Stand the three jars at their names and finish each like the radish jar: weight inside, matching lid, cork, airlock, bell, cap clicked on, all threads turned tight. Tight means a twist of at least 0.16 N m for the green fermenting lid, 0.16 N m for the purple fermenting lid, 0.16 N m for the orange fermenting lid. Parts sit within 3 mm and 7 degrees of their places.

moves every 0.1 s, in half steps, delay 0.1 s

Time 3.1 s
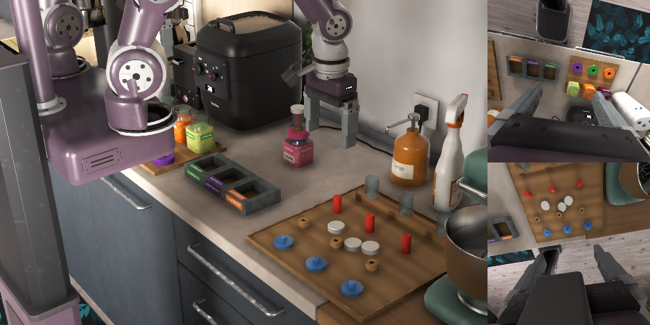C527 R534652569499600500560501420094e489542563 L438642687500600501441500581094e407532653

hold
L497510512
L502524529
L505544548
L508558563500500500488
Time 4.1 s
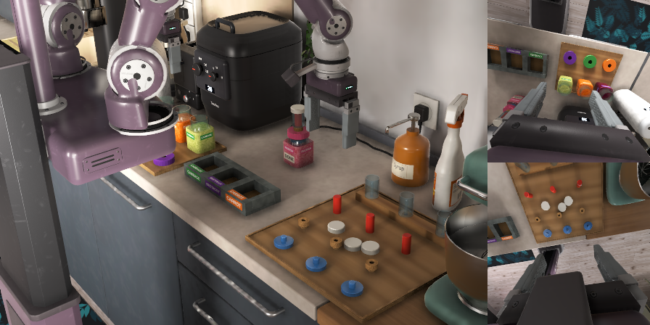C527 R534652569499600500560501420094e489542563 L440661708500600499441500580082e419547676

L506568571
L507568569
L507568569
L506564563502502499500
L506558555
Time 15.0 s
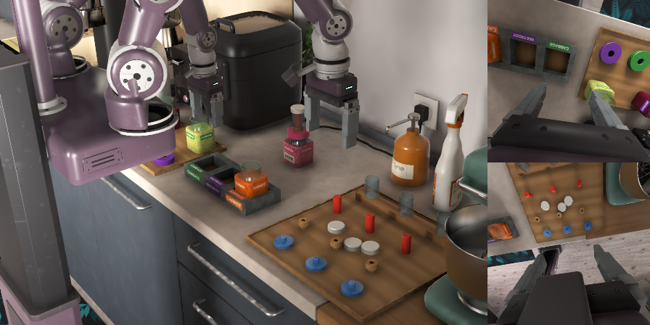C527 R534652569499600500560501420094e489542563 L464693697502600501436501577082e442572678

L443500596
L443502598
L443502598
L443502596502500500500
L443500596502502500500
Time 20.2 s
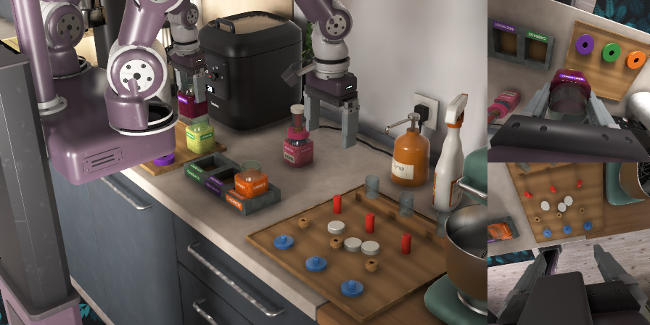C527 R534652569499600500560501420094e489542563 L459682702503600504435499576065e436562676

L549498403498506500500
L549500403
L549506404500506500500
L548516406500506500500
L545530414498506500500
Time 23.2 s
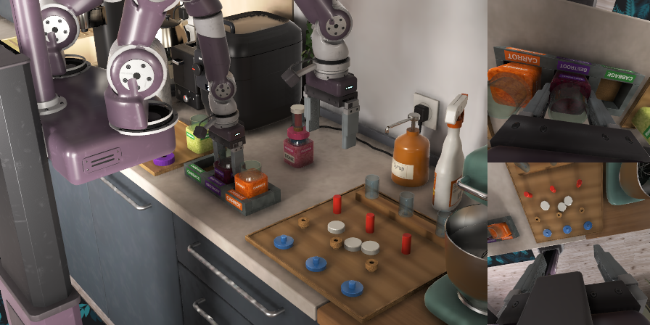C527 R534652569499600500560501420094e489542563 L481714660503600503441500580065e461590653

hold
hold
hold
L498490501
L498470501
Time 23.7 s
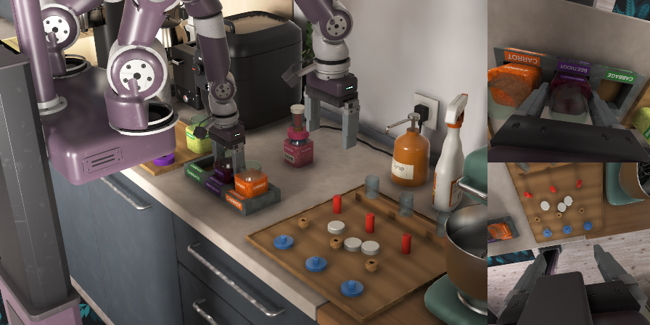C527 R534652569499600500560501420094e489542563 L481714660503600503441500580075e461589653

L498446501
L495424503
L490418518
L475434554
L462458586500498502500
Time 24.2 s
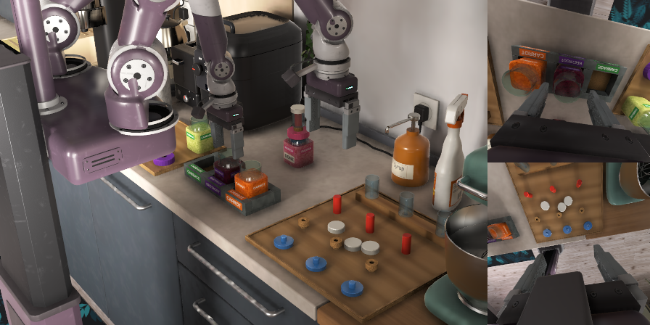C527 R534652568499600500560501420094e489542563 L480697663504600503441500581075e455573656

L458478601497498503500
L455490605497498503507
L455496605
L453500604
L453502604500500502500
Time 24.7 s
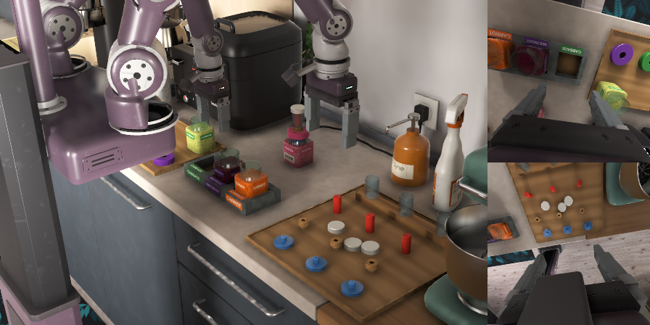C527 R534652569499600500560501420094e489542563 L469693690502600501440501580082e445572675

L454506602
L459508599500502502500
L462512586
L471514563501502502500
L481512537
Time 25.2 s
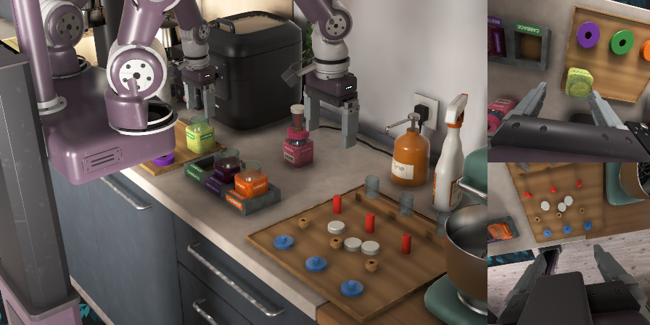C527 R534652569499600500560501420094e489542563 L459695715501600500440501580082e436578689

L493506515
L497500503
hold
hold
R492514506 L500514498
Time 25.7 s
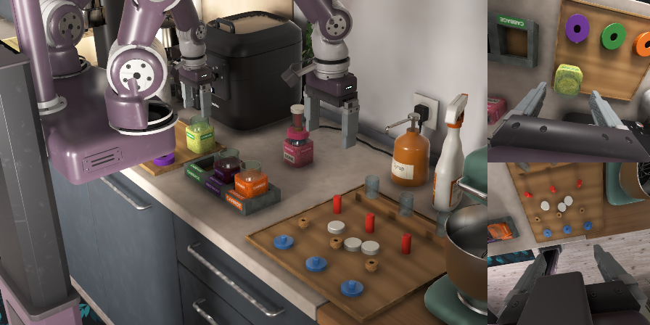C527 R534652569499600500560501420094e489542563 L457697718500600500441500581082e436579691

R485532513500502500500 L502530499
R477554521500506500500 L500540500
R471572526500508500460 L500544500500500500500
R467582529500506498460 L499548498
R464586531500506498460 L499546498500500500500
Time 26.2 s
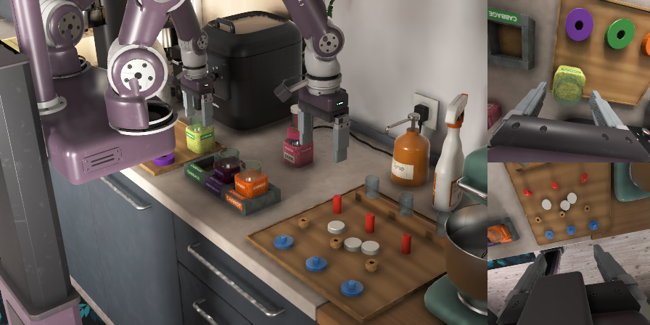C527 R529666574499600500556500417064e495549568 L458706718500600500441500581082e438589692

R462586532502508499478 L496536499
R462586532502508499500 L496526499500500500473
R462586530500508500500 L498512500
R464586531500508500500
R466586531502506499500 L498502500
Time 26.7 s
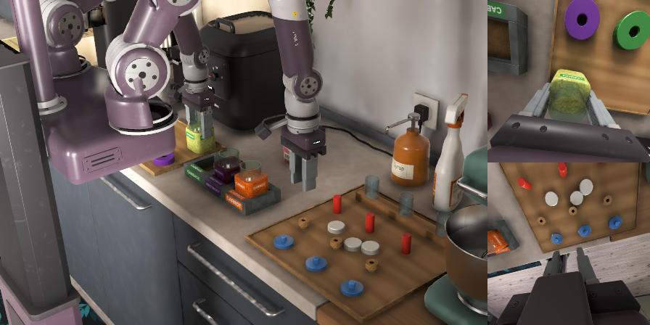C527 R519690582499600499550500413032e505566578 L458714718499600500441500581065e438595693

R466586531502506499500e528576548 Le498504500
R469580528500506498500e522576546
R472572524500506498500e513570540
R480556516e511556525
R490536510502502500500
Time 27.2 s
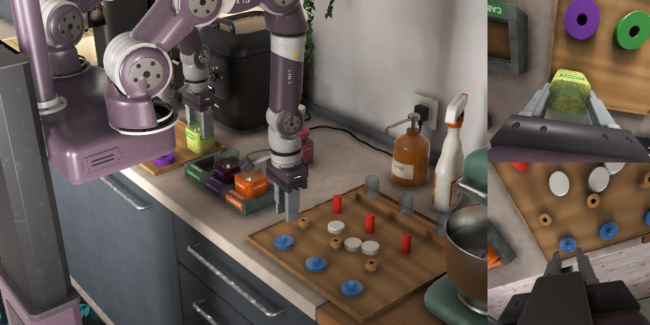C527 R512712590500600499545499411032e510585589 L458714718499600500441500581065e438595693

R495516505
R498504501 L499498498
R498498500500500498500 L499482498
R499498498 L499462494
L506442475
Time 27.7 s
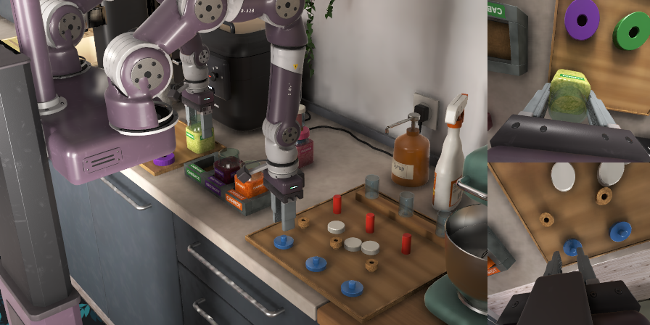C527 R511715591500600500544500410032e510587590 L458712718500600500441500581065e438591692

L511436445
L518450420
L522468405
L521480398
L523486401500500500500
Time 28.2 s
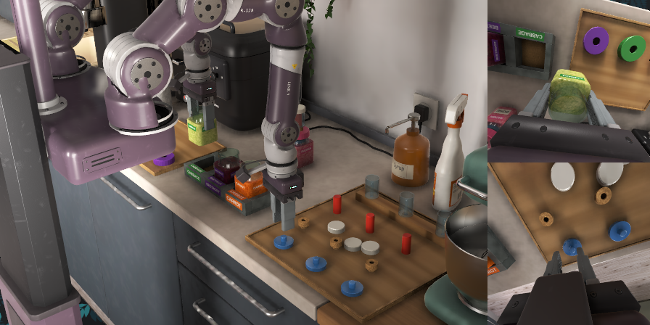C527 R511715590500600500544500410032e510587590 L462700700500600500441500581065e444578680

L522496406
L518504414
L512514439
L504520466
L501514486
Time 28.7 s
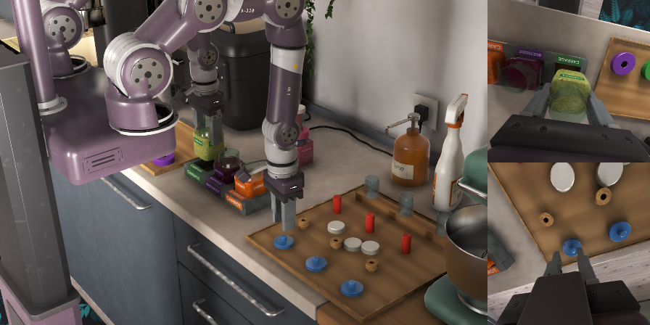C527 R511715590500600500545500410032e510587590 L467702680500600500441499581065e450578669

hold
hold
hold
hold
hold
hold
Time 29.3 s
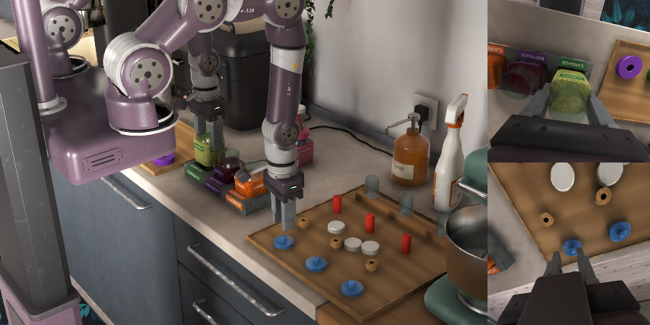C527 R511715590500600500544500410032e510587590 L468704678500600500441500581065e451580668

R496496499
hold
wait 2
L496500499
L494504501
L496508501
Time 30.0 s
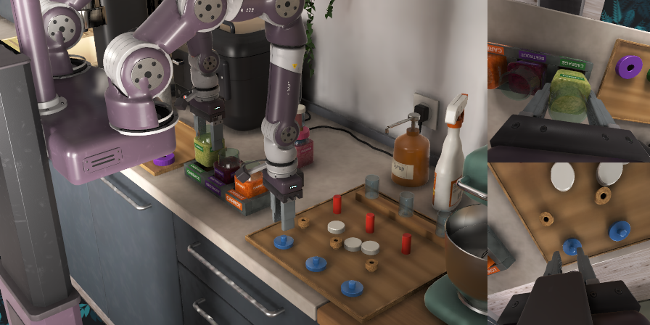C527 R511715590500600500544500410032e510587590 L467704678500600500441500581065e451580669

L498512500
L499518498
L499522498
L496522499
L496520499
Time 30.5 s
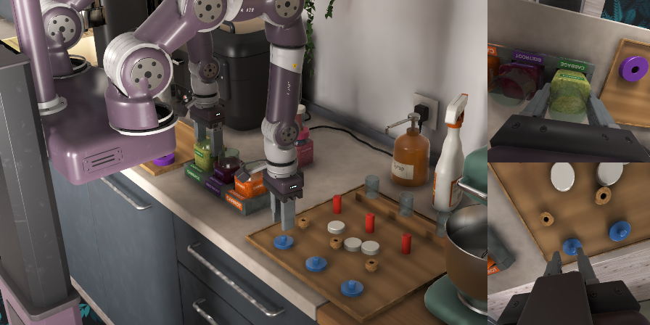C527 R511715590500600500545500410032e510587590 L467710678500600500441500581065e453586669

L496514499
L498506500
hold
hold
R498508491e498500500 L499500498500500500510e509500504
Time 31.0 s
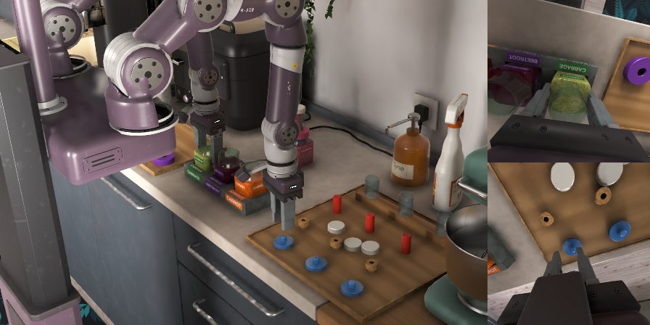C527 R511715590500600500545500410032e510587590 L467713679500600500441500581065e453588670

R497518485e508520492 Le507500504
R499526487
R497532493 L498498500
R499528498
R498518500500502500500
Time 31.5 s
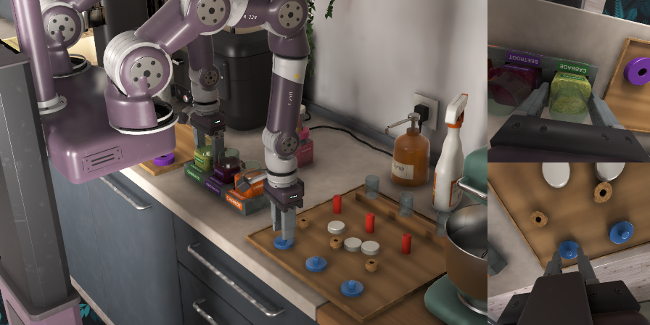C527 R511721588500600500545500410032e512594589 L467713678500600500441500581075e454588670

R498508500
hold
hold
R496498499500500500477
hold
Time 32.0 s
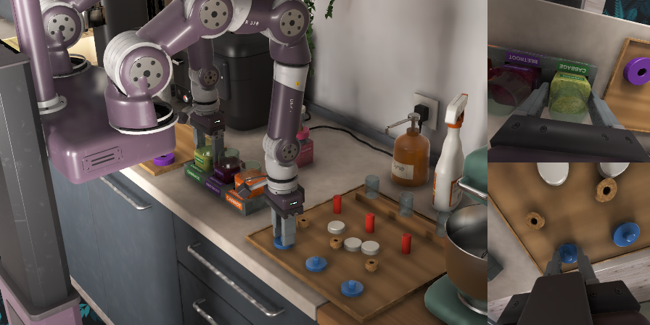C527 R511723588500600500544500410032e512596589 L467713678500600500441500581075e454588670

R498498500
hold
L498496500
R498498500500500500496 L498478500
L498456500
L498432500
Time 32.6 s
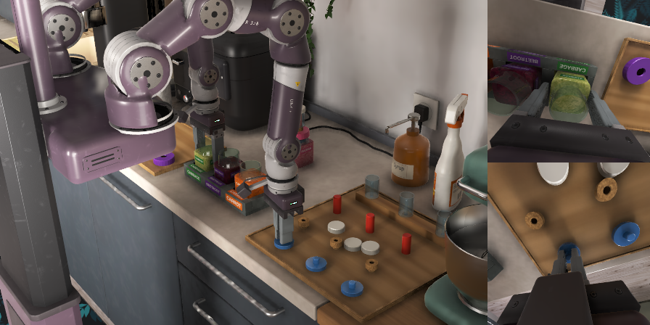C527 R511723588499600500544500410012e512596589 L467710679500600500441500581075e453584670

L493418503
L475426519500492500500
L452446538500482500500
L432480554500476502500
R498494501 L422512562500474502500
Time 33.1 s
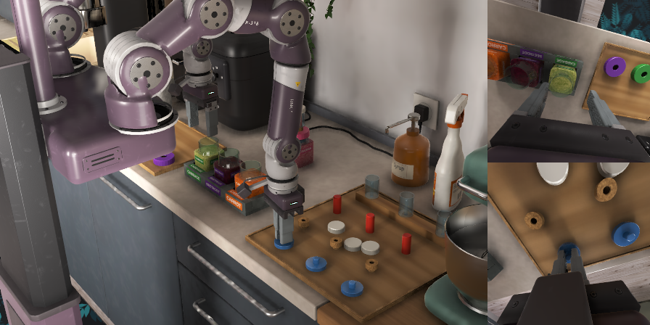C527 R510723588499600500544500410012e512596589 L461693684501600500434500575075e443569674

R498478500 L420530564500472500500
R498456500 L420536564500472500500
R498428500 L420540564500472500500
R495410505500498500500 L420542562502472500500
R482410527500490500500 L420542562502472500500
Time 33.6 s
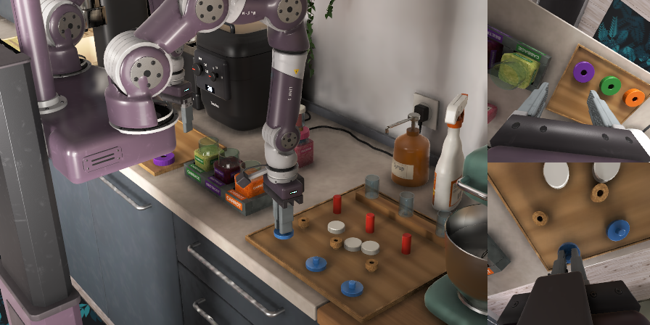C527 R510712588500600500544500410012e509582588 L440702702501600499417501556075e430578691

R471422553500482500500 L423542560502472500500
R461442573500478502500 L427542559502474500500
R454462586500474502500 L435542553500476500500
R451476589500472500500e435484561 L452538538500482500500e470526524
R450484591500472500500e437492559 L468528521502490500500e480530524
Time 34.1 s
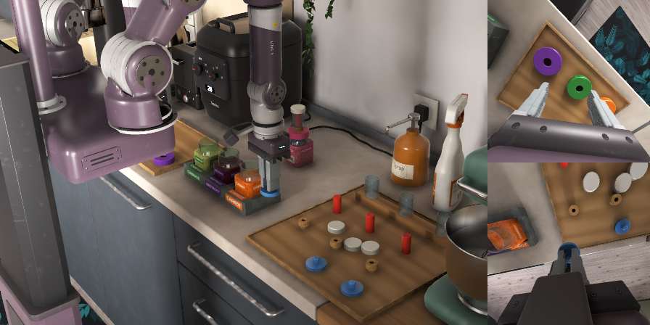C527 R502696606500600500560500420012e493568601 L421713717501600499406501535075e416589703

R448490591500470500500e441498560 L484514507e493518515
R448490591502470500500e444500555 Le499506506
R448492591502470500500e446506549 L499500498
R450492593502470500500e446508545
R449492595502472500500e449512542 L499498498500498500500
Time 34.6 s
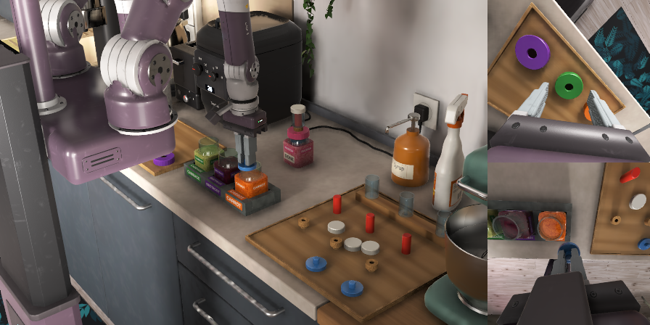C527 R489693631501600500579499439012e478568615 L419717719500600500405500533075e414591705

R447490595500472502500e452514540
R448490593500470502500e455518537
R450492593502470500500
R450494591502470500500
R450496591502470500500
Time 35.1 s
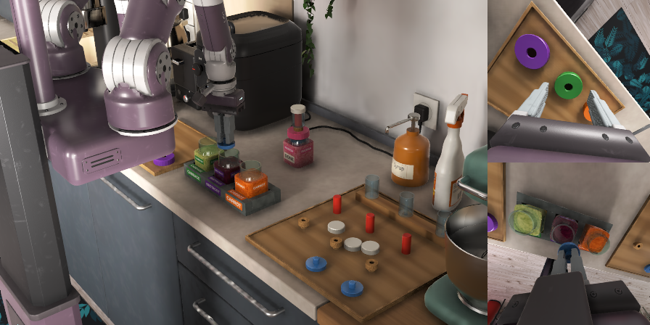C527 R476691656501600499593499462012e465573625 L418716719500600500405500532075e414591705

R453504588502474500500
R458510576502476500500
R469518554502482500500
R483522531502490500500
R493514511 L501498496
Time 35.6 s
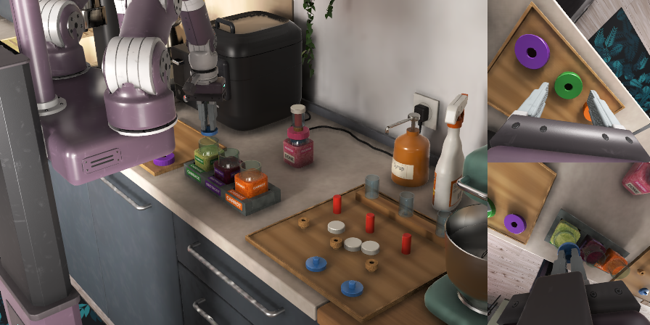C527 R466694676501600499598499482012e458584632 L418717719500600500405500532075e414591705

R498504500
hold
hold
hold
hold
hold
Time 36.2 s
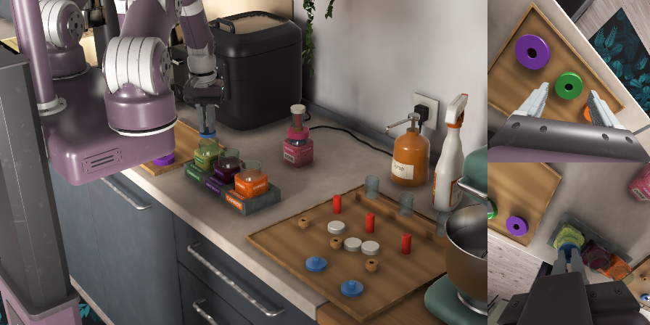C527 R466696677500600500599500483012e458584632 L419717719500600500405500532075e414591705

hold
hold
R499508494
R500518492
R501520494
R501518496
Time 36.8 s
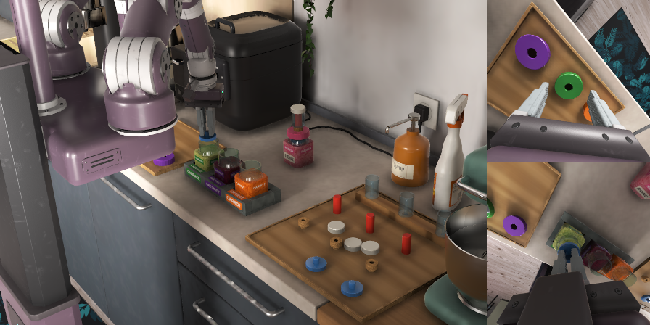C527 R466699676500600500599500483012e459587633 L419717719500600500405500532075e414591705

R499522496
R499524498
R500522498
R501520496
R500514498
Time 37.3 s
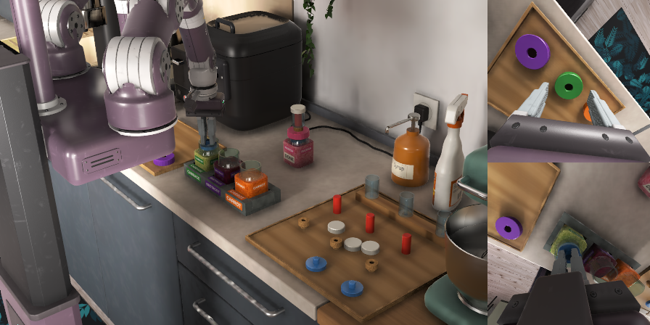C527 R466705676500600500599500483012e459592634 L419717719500600500405500532075e414591705

R499508498
hold
hold
hold
R501498496500500500510 L499514496
R501498496500500500505 L499530494
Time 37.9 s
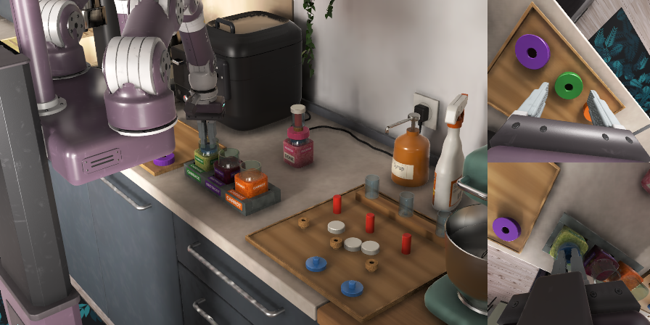C527 R466707676500600500599500483015e459593634 L419717719500600500405500532075e414592705

L499534494
L499528496
L499514498
hold
hold
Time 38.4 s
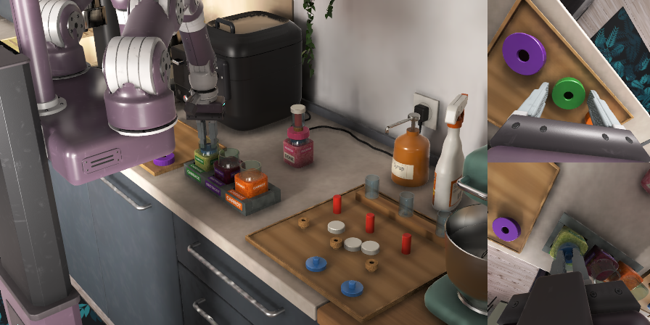C527 R466707676500600500599500483017e459593634 L418724719500600500405500532075e415598706

L501498496501500502476
hold
L500498498
L499498498500500500500
hold
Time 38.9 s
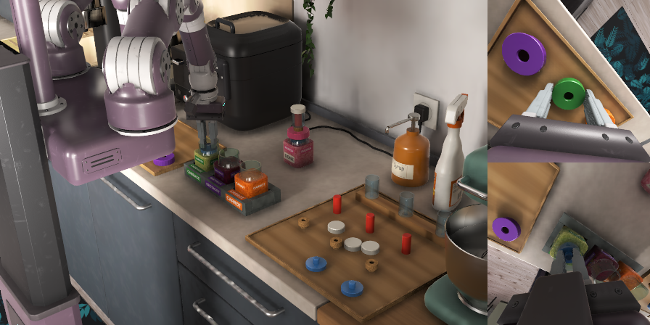C527 R466707676500600500599500483017e459593634 L419724719499600500405499532059e415598706

hold
R499494498
R499476496
R499456496
R505434489500502500500
